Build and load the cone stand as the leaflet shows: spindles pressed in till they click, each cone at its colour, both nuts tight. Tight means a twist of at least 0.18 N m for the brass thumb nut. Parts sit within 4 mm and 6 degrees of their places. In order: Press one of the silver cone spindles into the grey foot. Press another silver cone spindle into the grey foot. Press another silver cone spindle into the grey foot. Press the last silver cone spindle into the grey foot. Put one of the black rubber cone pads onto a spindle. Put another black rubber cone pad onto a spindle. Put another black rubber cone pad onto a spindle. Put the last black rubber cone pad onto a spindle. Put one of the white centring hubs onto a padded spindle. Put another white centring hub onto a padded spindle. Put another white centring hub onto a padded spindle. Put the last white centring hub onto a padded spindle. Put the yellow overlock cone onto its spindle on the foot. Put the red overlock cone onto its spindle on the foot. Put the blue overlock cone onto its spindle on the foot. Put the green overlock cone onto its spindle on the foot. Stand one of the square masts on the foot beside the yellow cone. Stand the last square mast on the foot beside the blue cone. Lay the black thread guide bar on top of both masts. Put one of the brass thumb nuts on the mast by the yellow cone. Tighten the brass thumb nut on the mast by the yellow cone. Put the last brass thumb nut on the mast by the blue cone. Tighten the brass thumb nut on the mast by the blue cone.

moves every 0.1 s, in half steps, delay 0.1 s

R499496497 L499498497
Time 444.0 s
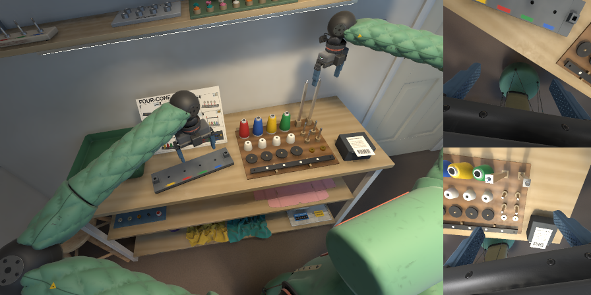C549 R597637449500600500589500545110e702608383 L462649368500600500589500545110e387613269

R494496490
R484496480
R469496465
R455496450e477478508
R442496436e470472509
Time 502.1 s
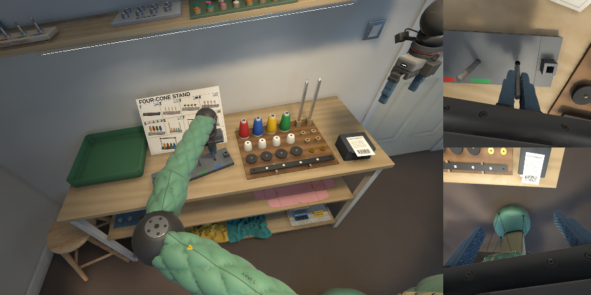C549 R624612383500600500592500540110e748561357 L469696408500600500598500519009e452622283

hold
hold
L500506500
L500516500
L501520498
L501520498
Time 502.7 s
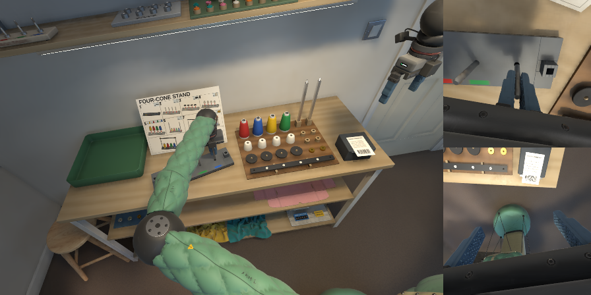C549 R624612383500600500592500540110e748561357 L469699408500600500598500519009e452624284

L501520498
L501520498
L501518498e508512518
L501516498
L501510498
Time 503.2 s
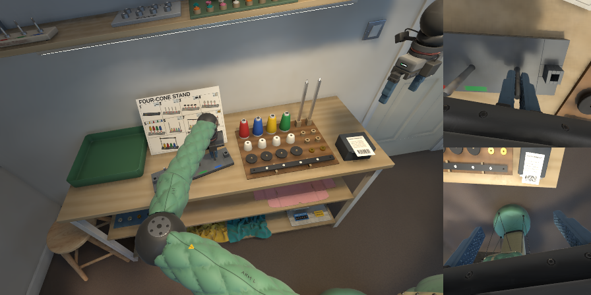C549 R624612382500600500592500540110e748561358 L469703408500600500598500520009e452625284

L501504498
L501498498
L501492498
L501490498
hold
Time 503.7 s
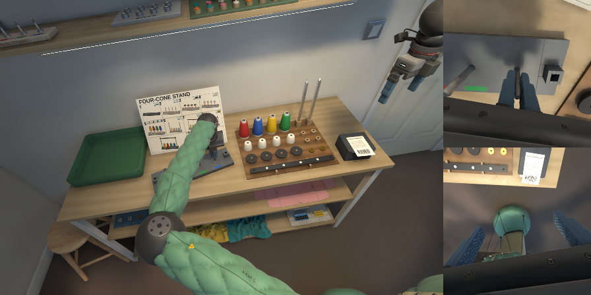C549 R623612383500600500592500540110e748561358 L469703408500600500598500519009e452625284

hold
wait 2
L503494499
L503498499500500500514
hold
hold
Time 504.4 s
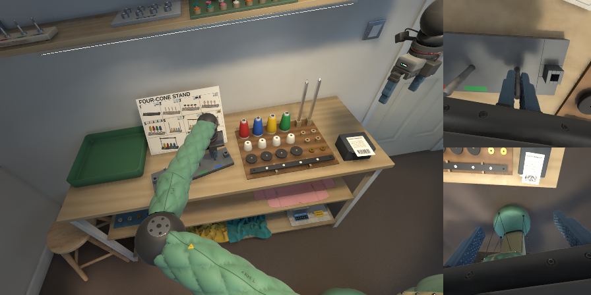C549 R624612382500600500592500540110e748561357 L469703408500600500598500520009e452625284

hold
hold
L501498498
hold
hold
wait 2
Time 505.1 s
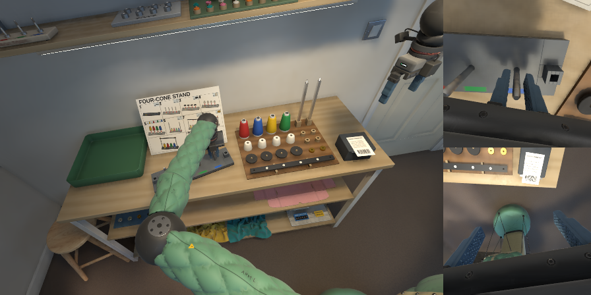C549 R624612382500600500592500540110e748561357 L469703408500600500598500519023e452625284

hold
L499498497
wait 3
L501480498
L501460498
L502444496e508484511
